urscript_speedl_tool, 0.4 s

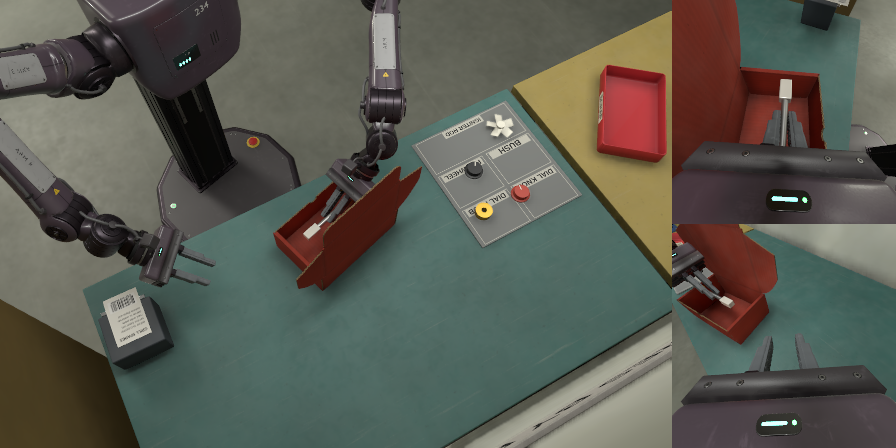R -284 1114 403, 81 57 -15, -18 0 -98, 32. L -32 1185 565, -55 65 -53, -69 0 72, 10. Base. Camera 2078, -1 91 42, 100 2 0

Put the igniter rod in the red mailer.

speedl(in_tool([0.000, 0.000, 0.000, 0.00, 0.00, 0.00]), a=5) # right
rq_move(182) # right
speedl(in_tool([-0.089, 0.000, 0.130, -0.06, 0.00, 0.04]), a=5) # left
rq_move(241) # left
set_base([0.000, 0.000, 0.000])
